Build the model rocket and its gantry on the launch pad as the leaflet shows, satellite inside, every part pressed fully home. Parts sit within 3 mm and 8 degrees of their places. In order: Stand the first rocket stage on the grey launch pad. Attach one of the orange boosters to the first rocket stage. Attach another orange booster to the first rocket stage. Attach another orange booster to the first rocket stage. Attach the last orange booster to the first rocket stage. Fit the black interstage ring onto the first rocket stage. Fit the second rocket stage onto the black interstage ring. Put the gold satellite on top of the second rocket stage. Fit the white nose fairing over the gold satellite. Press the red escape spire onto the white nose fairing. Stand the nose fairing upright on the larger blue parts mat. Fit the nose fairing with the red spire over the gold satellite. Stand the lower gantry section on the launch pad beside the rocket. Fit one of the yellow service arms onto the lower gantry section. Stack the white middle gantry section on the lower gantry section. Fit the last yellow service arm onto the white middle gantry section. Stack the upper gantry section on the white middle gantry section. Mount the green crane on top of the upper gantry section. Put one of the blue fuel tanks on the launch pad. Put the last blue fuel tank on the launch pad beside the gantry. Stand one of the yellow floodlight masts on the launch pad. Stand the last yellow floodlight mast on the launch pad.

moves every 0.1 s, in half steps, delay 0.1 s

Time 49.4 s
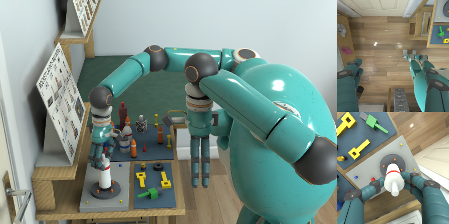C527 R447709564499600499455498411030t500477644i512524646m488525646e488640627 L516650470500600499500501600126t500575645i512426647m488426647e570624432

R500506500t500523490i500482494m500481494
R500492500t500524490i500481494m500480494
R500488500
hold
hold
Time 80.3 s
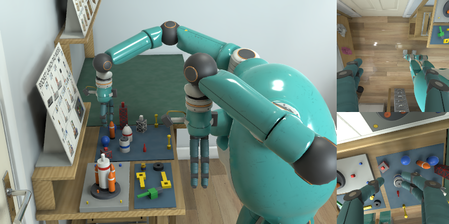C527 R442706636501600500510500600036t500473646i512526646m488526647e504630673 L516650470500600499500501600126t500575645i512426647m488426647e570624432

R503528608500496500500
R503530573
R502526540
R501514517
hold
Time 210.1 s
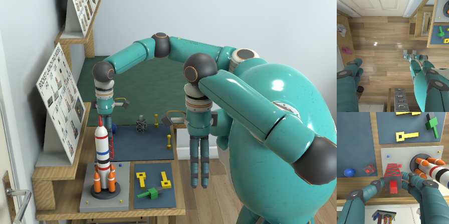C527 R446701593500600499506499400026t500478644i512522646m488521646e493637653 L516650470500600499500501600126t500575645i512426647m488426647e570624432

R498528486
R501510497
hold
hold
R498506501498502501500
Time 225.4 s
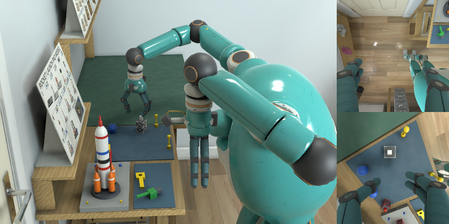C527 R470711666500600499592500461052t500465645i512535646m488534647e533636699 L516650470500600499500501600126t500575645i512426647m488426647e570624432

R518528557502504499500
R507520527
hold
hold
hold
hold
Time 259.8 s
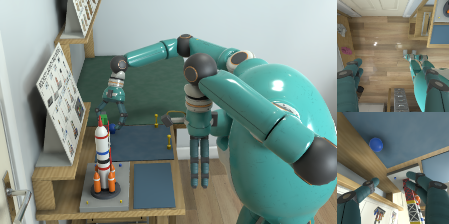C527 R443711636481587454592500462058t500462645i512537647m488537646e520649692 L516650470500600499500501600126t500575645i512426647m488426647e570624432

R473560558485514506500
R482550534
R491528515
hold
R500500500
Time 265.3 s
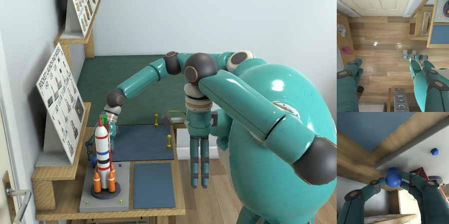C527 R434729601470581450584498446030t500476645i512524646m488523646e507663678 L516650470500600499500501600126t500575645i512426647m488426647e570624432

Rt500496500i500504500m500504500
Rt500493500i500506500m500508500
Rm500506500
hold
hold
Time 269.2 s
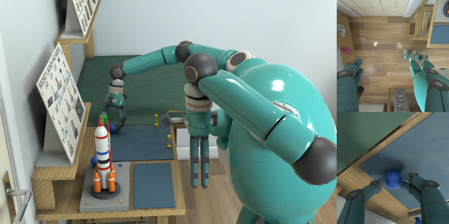C527 R441733673488596476589499453028t500478645i512523646m488523646e521656692 L516650470500600499500501600126t500575645i512426647m488426647e570624432

R501500497500500500500t500520492i500484495m500484495
R502480490t500519493
R504460474m500485495
R511452439i500485495e505464507
R518462405e501468502
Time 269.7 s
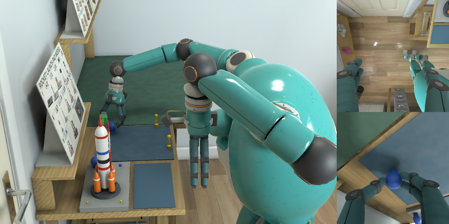C527 R442728669488596476588500453028t500478645i512523646m488523646e521654693 L515650470500600499500501600126t500575645i512426647m488426647e570624432

R521476386e494480496
R522486379500498500500t500518493e487490490
R524494379m500486496e478498484
R521492378498498501500e473500477
R523494377e466502471
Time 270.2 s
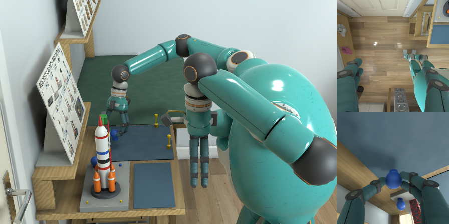C527 R448723638488596476589500454028t500478645i512523646m488523646e519649691 L515650470500600499500501600126t500575645i512426647m488426647e570624432

R524494379e461504465
R524500380500498500500e456510458
R521500386e456510454
R518512416
R511518445
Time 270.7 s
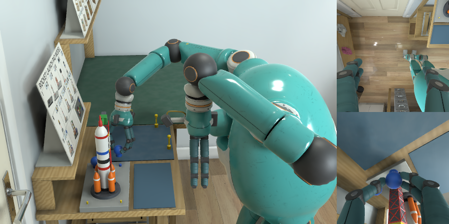C527 R455722607487596476589501455028t500478645i512523646m488523646e508651681 L516650470500600499500501600126t500575645i512426647m488426647e570624432

R506514473
R501506493498500501500
hold
hold
R500504500498500501500
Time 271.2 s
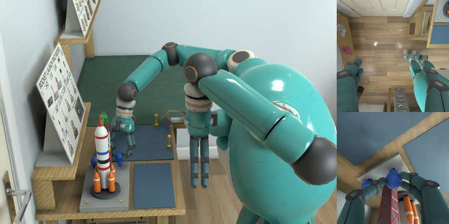C527 R456724602487596475589501455028t500478645i512523646m488523646e505653677 L516650470500600499500501600126t500575645i512426647m488426647e570624432

R501510502497500503500
R501512502
R501510502
R500514500
R500518500
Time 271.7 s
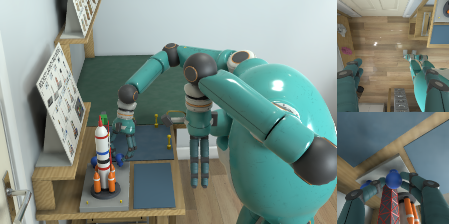C527 R456727602485595474589502455028t500478645i512523646m488523646e506654678 L516650470500600499500501600126t500575645i512426647m488426647e570624432

R500514500
hold
hold
Rt500514496i500489497m500489497
Rt500505499i500496499m500496499
Rt500499500i500501500m500501500
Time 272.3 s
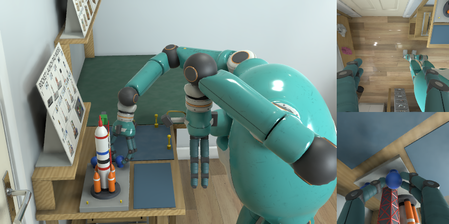C527 R456729602485595474589501455028t500477645i512523646m488523646e506656678 L516650470500600499500501600126t500575645i512426647m488426647e570624432

Rt500498500i500502500m500502500
Rt500497500i500503500m500503500
Rt500496500i500504500m500504500
Rt500493500i500506500m500506500
hold
hold
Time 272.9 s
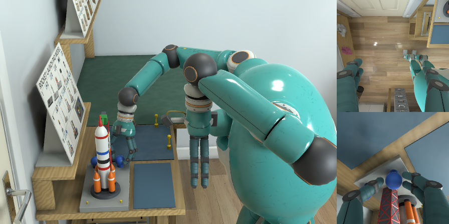C527 R456729602485595474589501455041t500470645i512529646m488529646e506656678 L516650470500600499500501600126t500575645i512426647m488426647e570624432

hold
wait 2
R504478509t500508500i500492500m500492500
R509456526502500499500t500503500i500498500m500498500
R522450560504500498500t500515496i500489498m500489498
R537462591507498495500t500505500i500496500m500496500
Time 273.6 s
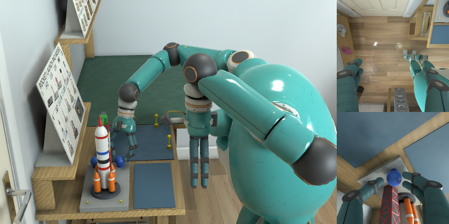C527 R457724605485596475589502455038t500472645i512527646m488527646e507653680 L515650470500600499500501600126t500575645i512426647m488426647e570624432

R543476610510496493500e565458559
R546486615512496493500t500500502i500498501m500498501e569460553
R546490615512496493500t500502500i500498500e571466548
R547492615514496492500t500515495i500488497m500488497e570468541
R548494616514496492500t500501500i500498500m500498500
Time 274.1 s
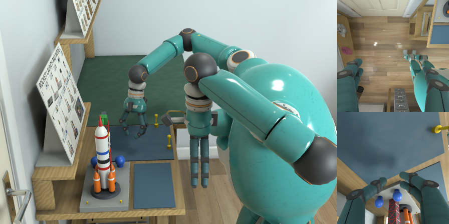C527 R468718633490598483591501458026t500479645i512522646m488522646e525643695 L516650470500600499500501600126t500575645i512426647m488426647e570624432

R546490617514494492500t500506498i500495499m500495499
R546492615514496492500t500493503i500504502m500504502
R546492615514496492500
R546496615512496493500m500503501
R544500607511496495500
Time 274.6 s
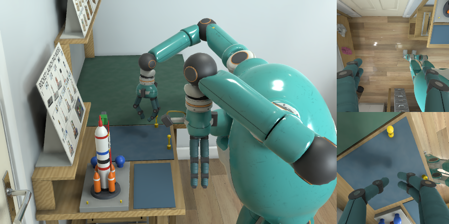C527 R480716665498600495592500462020t500482645i512518646m488519646e544635703 L516650470500600499500501600126t500575645i512426647m488426647e570624432

R534510583507498497500t500499500
R522518556
R509514526
hold
R500500500
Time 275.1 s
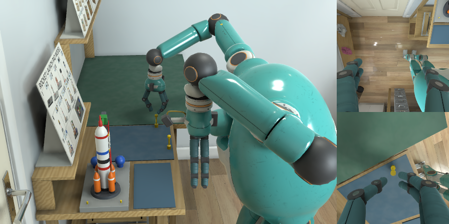C527 R488718684500600500593499463023t500479646i512520647m488520647e554631705 L516650470500600499500501600126t500575645i512426647m488426647e570624432

hold
R500502500
R499508498
R497516499
R498524501
R500528500
R502524499
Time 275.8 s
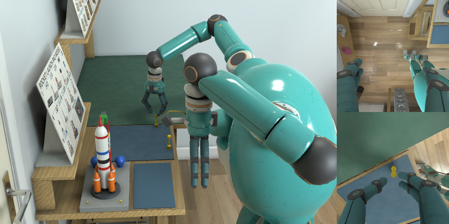C527 R488721684500600500593499463023t500479646i512520647m488520647e553632705 L516650470500600499500501600126t500575645i512426647m488426647e570624432

R500518500
R500510500
R500504500
hold
hold
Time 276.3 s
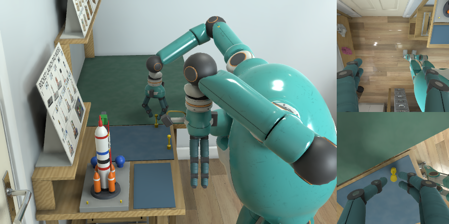C527 R488725684500600500593499463023t500479646i512520647m488520647e552634705 L516650470500600499500501600126t500575645i512426647m488426647e570624432

Rt500506501i500495501
Rt500511498i500490497
Rt500512497
Rt500513496i500490497
Rt500512496i500490496
Rt500511496i500490496
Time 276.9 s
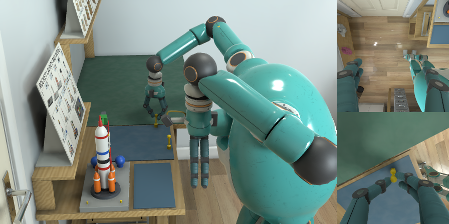C527 R488725684500600500593500463010t500490644i512514646m488520647e552634705 L516650470500600499500501600126t500575645i512426647m488426647e570624432

Rt500512495
hold
hold
R499476487i500487495
R497454468
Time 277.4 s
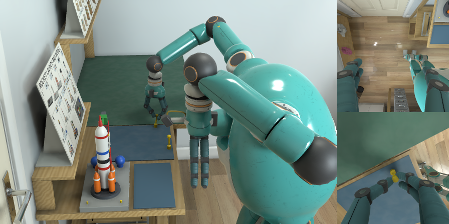C527 R488725684501600500593499463007t500493644i512516646m488520647e552634705 L515650470500600499500501600126t500575645i512426647m488426647e570624432

R494454431
R491470395e457506492
R489484374501500497500e435516487 Le500502500
R488492368500500496500e419526479
R491500369e411532471
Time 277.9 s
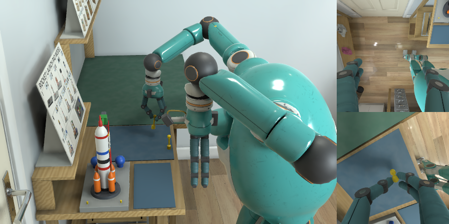C527 R486716660501600501593499463007t500493644i512516646m488520647e545634703 L516650470501600499500501600126t500575645i512426647m488426647e570623432

R488492368499500498500e410526463
R490496367e402528449
R490500367498500496500e399530437
R489496370498500496500e402526425
R489498370e406524414
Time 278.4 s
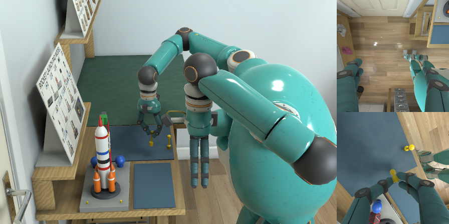C527 R484715624504600501593497463007t500493644i512516646m488520647e519642691 L515650470500600499500501600126t500575645i512426647m488426647e570624432

R489496370499500498500e413520405
R490498367498498496500e420518395
R491498369e432514388
R490496371499500498500
R490498371501500497500
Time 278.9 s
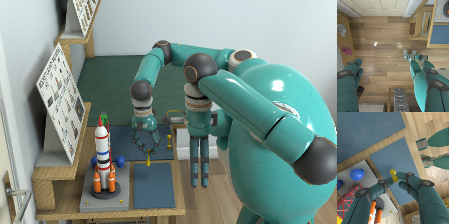C527 R481714589506600501593494464007t500493644i512516646m488520647e496647664 L515650470500600499500501600126t500575645i512426647m488426647e570624432

R488498368
R477496371499500498500
R461496380
R432498403499498498500
R411502430e504500398
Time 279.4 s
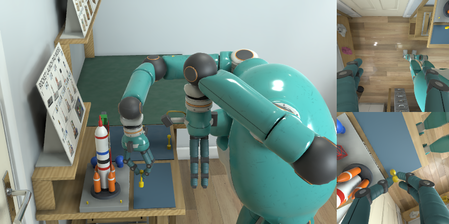C527 R475714555509600502593492464007t500493643i512516646m488520647e488650630 L516650470500600499500501600126t500575645i512426647m488426647e570624432

R421514458e507502425
R445522478
R471518493
hold
hold
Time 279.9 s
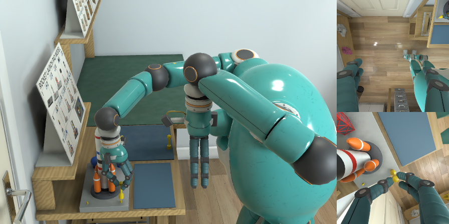C527 R460717546510599502593491465007t500493644i512516646m488520647e489652611 L515650470500600499500501600126t500575645i512426647m488426647e570624432

R498500501
R498500501
hold
R496504502501500497500
R494510501501500493500
R496512500501500493500
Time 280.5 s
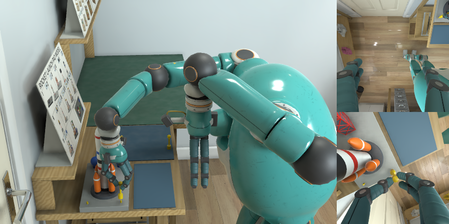C527 R459717546510599502593491465007t500493643i512516646m488520647e489652611 L516650470500600499500501600126t500575645i512426647m488426647e570624432

R498510501
R500514500
R502520499
hold
R500514500
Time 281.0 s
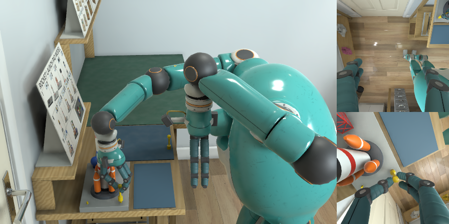C527 R459720546513599502593488465007t500494643i512516646m488520647e490654608 L516650470500600499500501600126t500575645i512426647m488426647e570624432

hold
hold
R501502502
R501492502
R501486502
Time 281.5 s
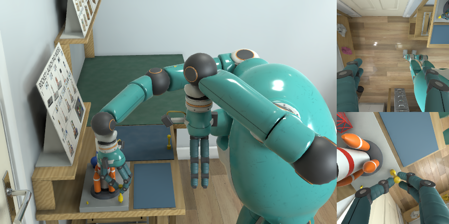C527 R459720546513599502593488465006t500496642i512518647m488520647e490654608 L516650470501600499500501600126t500575645i512426647m488426647e570624432

R500480500
hold
R500498500
hold
hold
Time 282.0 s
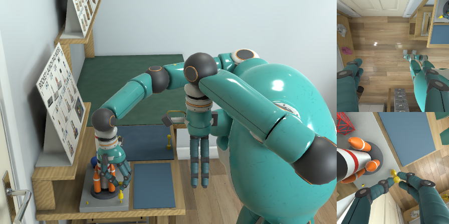C527 R459718546513599502593488465006t500495642i512517647m488520647e490653609 L516650470500600499500501600126t500575645i512426647m488426647e570624432

hold
R498502501499500498500
R497504503497500497500
R499508503
R500510500
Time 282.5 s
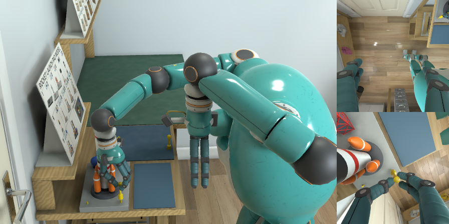C527 R459718547514599501593487465006t500495642i512517647m488520647e490654609 L516650470500600499500501600126t500575645i512426647m488426647e570624432

R500516500
R500520500
R500514500
hold
hold
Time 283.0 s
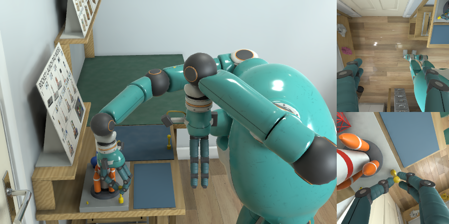C527 R459722547515599501593487465006t500495643i512517647m488520647e490656609 L515650470500600499500501600126t500575645i512426647m488426647e570624432

hold
Rt500504499i500492498
Rt500501500i500499500
Rt500499500i500501500m500502500
Rt500497499i500502499m500503500
Rt500496499i500503499m500505500
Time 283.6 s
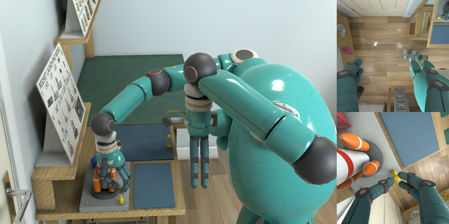C527 R459722547514599501593487465009t500494643i512520647m488521647e490656609 L516650470500600499500501600126t500575645i512426647m488426647e570624432

Rm500502500
Rt500495501m500498500
Rt500491502i500499500m500496500
Rt500491502i500498500
Rt500493502
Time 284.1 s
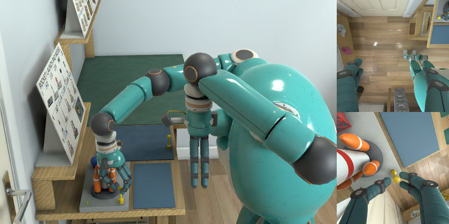C527 R459722547514599501593487465018t500486644i512521646m488521647e490656609 L516650470500600499500501600126t500575645i512426647m488426647e570624432

Rt500496501
Rt500497501i500499500
hold
R504488500
R510466502
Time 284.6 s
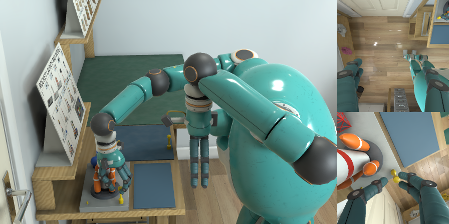C527 R459722547514599501593487465023t500480645i512520646m488520647e490656609 L516650470500600499500501600126t500575645i512426647m488426647e570624432

R531456511498500501500
R562462523496500500500e488476573
R582474539491500500500e490482598
R583484562486498502500
R577492582481498502500
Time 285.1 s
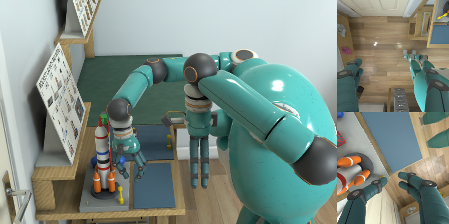C527 R473712553513599496593486466023t500480645i512519646m488520647e488651624 L516650470500600499500501600126t500575645i512426647m488426647e570624432

R562496602478498501500
R547496613478498501500
R537496621478498501500
R534496623478498501500e581496648
R532496624480498500500
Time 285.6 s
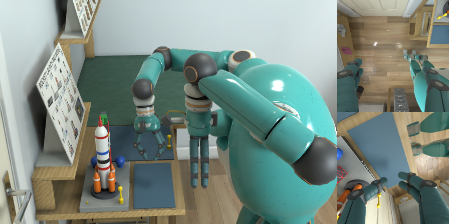C527 R486711581511597477594482471023t500480645i512519646m488520647e496653663 L515650470500600499500501600126t500575645i512426647m488426647e570624432

R533496621481498502500
R533498621479498502500
R533496621478498501500
R533496621478498501500
R530500620481498502500
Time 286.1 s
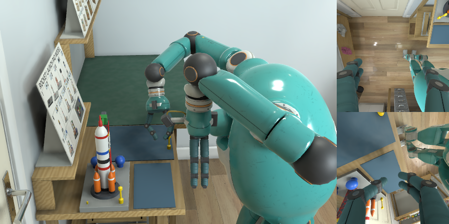C527 R495710614510590458595478476023t500480645i512519646m488520647e528648697 L516650470500600499500501600126t500575645i512426647m488426647e570624432

R529512616484498503500
R527524604487498501500
R519538568494498501500
R508540534
R503526512
